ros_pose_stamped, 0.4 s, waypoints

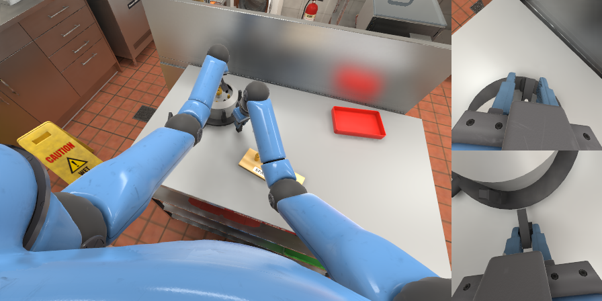R 621 64 954, 21 21 -96, 69 -72 0, 20. L 820 224 1002, 51 25 -82, 44 -90 0, 38. Base. Camera 96 14 1606, 50 11 -86, 21 -98 0
right_pose: {position: {x: 0.6213, y: 0.0637, z: 0.9537}, orientation: {x: -0.918, y: -0.368, z: -0.138, w: 0.057}}
right_gripper: {position: 0.0196}
left_pose: {position: {x: 0.8202, y: 0.2240, z: 1.0020}, orientation: {x: -0.930, y: -0.218, z: -0.288, w: 0.067}}
left_gripper: {position: 0.0377}
base: {forward: 0.0000, left: 0.0000, turn_left: 0.000}

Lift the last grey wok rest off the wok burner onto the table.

right_pose: {position: {x: 0.6216, y: 0.0637, z: 0.9533}, orientation: {x: -0.918, y: -0.368, z: -0.139, w: 0.057}}
right_gripper: {position: 0.0376}
left_pose: {position: {x: 0.8204, y: 0.2240, z: 1.0013}, orientation: {x: -0.930, y: -0.218, z: -0.288, w: 0.067}}
left_gripper: {position: 0.0107}
base: {forward: 0.0001, left: 0.0002, turn_left: 0.000}
